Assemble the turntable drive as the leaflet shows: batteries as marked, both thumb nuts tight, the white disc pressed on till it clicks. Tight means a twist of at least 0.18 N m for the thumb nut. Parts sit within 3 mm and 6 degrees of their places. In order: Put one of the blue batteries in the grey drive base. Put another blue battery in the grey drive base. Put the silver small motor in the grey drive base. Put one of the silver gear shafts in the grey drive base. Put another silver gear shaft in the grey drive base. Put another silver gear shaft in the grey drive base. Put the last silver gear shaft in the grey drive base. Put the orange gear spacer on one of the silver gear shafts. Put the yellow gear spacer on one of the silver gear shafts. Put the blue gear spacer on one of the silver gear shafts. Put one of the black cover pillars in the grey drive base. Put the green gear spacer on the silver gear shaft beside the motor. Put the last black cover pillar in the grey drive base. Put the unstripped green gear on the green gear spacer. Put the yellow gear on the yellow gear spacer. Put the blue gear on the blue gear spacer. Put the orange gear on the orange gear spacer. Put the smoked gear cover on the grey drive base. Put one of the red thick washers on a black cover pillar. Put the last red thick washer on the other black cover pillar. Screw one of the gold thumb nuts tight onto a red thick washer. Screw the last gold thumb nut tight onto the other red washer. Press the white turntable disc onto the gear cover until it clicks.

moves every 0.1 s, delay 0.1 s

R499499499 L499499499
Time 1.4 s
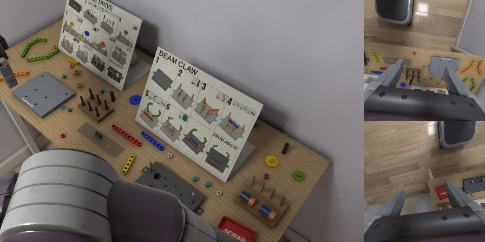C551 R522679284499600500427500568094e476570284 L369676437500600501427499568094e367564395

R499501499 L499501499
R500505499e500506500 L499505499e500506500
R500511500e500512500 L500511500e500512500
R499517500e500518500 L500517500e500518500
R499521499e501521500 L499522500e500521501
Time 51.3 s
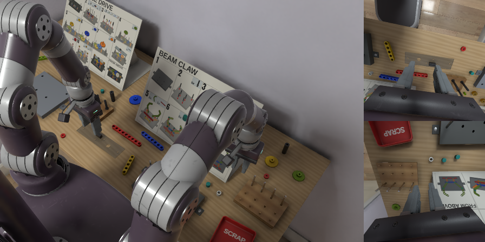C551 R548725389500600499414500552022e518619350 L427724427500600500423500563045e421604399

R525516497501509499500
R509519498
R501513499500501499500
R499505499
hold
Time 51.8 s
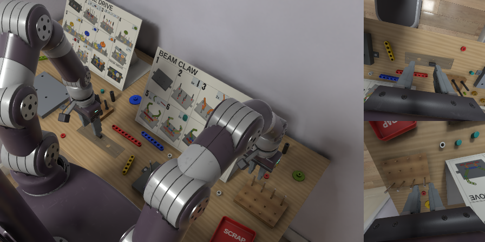C551 R559732388500600499423501564022e526626351 L427724427500600500423500563045e421604399

hold
R500505500
R499511500
R499515499
R499516499
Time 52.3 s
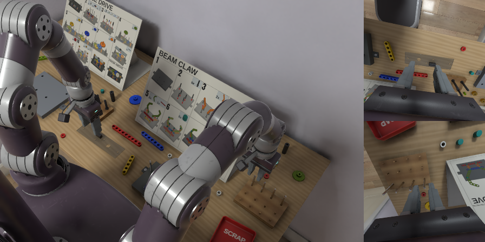C551 R559735388501600499423501564022e526627352 L427724427500600500423500563045e421604399

R500513499
R500511499
R500506499
hold
hold
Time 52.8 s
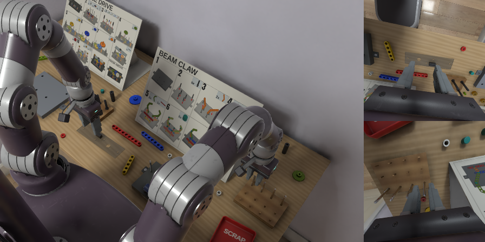C551 R559742388501600499423501564022e528632354 L427724427500600500423500563045e421604399

R499499499500500500478
hold
hold
hold
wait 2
R500488499
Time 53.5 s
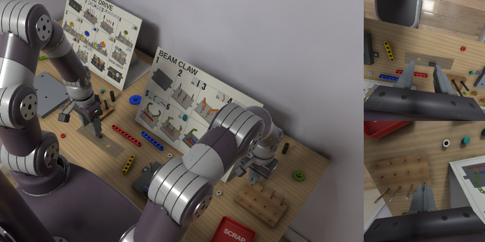C551 R559742388501600499423501564005e528632354 L427724427500600500423500563045e421604399

R500474499
R500460499
R497452499
R490449500
R479453501
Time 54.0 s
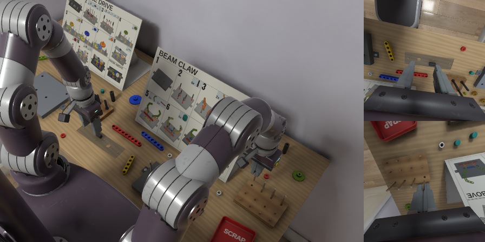C551 R558727388501600500423501564005e524622349 L427724427500600500423500563045e421604399

R465467502
R452481503
R446492503
R444497504
R444499504
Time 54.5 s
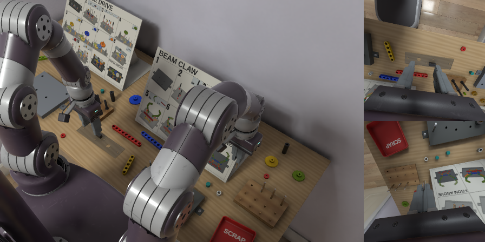C551 R540712389502600499423502564005e511610345 L427724427500600500423500563045e421604399

R445499504
R443500503
R444500503
R444500503
R445502503
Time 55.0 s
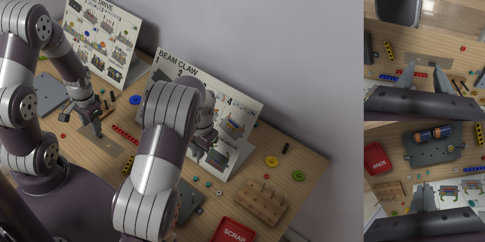C551 R511713392502600499423502564005e497607344 L427724427500600500423500563045e421604399

R450514502
R459527502
R475539501501500502500
R489545500
R498539499
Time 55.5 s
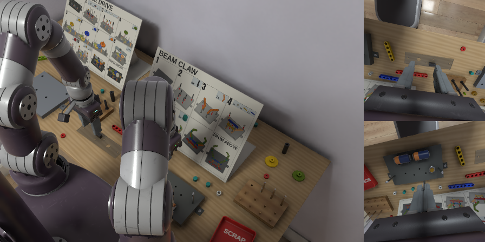C551 R489723393501600499423502563005e487611350 L427724427500600500423500563045e421604399

R500527499
R500514498
hold
hold
R500499499
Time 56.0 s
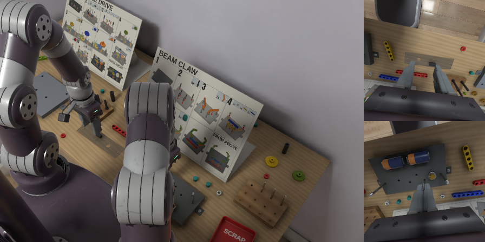C551 R488735393500600500423501563005e487619357 L427724427500600500423500563045e421604399

R500500499
R500502500
R500503500
R500504499
R500504498
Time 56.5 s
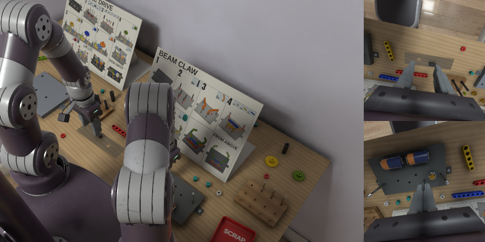C551 R488736393500600500423501563005e487619357 L427724427500600500423500563045e421604399

R500504499
R500504499
R500505499
R500505499
R500504499
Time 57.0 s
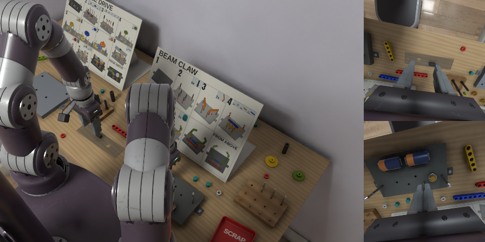C551 R488739393500600500423501563005e487621358 L427724427500600500423500563045e421604399

R500504499
R500505499
R501504499
hold
R500500499
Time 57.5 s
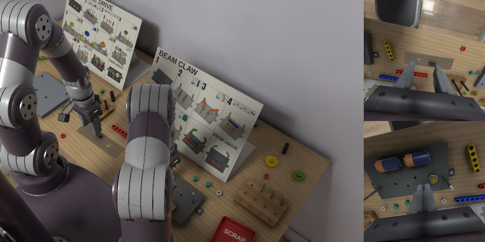C551 R488741393500600499423500563005e487623360 L427724427500600500423500563045e421604399

hold
hold
R500500499500500500514
R500500499500500500509
hold
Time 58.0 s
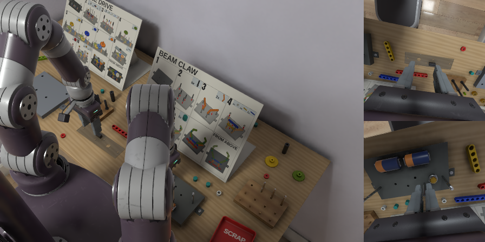C551 R488742393501600499423501563016e487623360 L427724427500600500423500563045e421604399

hold
R500493499
R500483499
R503470499
R507459497
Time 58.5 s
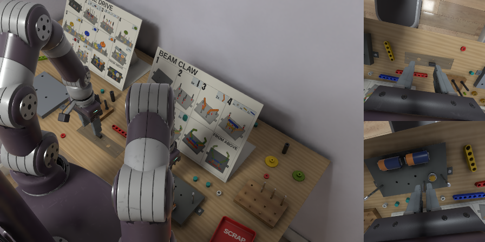C551 R488737393501600500423501563014e487621358 L427724427500600500423500563045e421604399

R518458496499500501508
R533467493
R545481492
R552493492500500499500
R554501492
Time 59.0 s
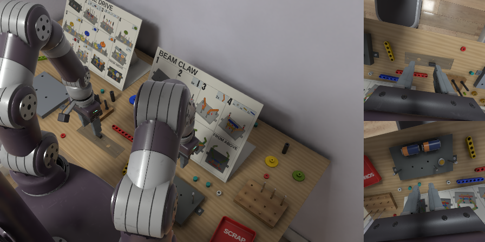C551 R503721391499600499423500563022e493610349 L427724427500600500423500563045e421604399

R554503491
R554503490
R555502491
R555503490
R554503491
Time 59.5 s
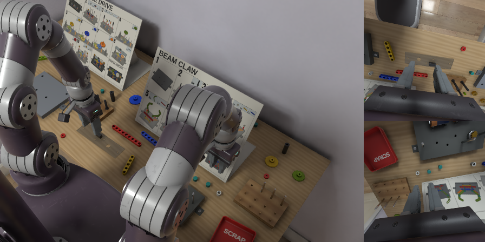C551 R531723387499600500423500563022e508613347 L427724427500600500423500563045e421604399

R555503491
R555502491
R552505491
R548510491
R535515493
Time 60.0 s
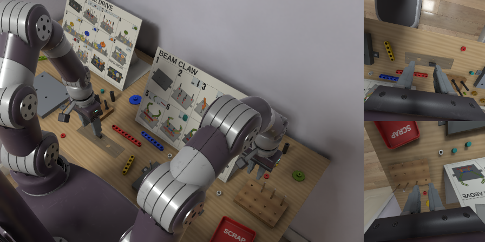C551 R559725383499600500423500563022e523619347 L427724427500600500423500563045e421604399

R518519496
R505517499
R500508499
hold
hold
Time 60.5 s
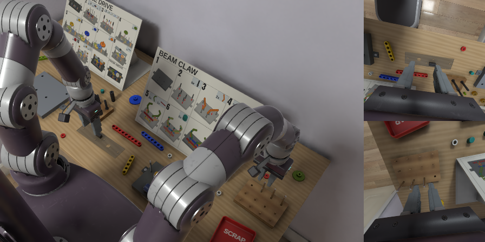C551 R566732382500600499423500563022e530626348 L427724427500600500423500563045e421604399

R500506499
R500513500
R500516500
R500515500
R500513499
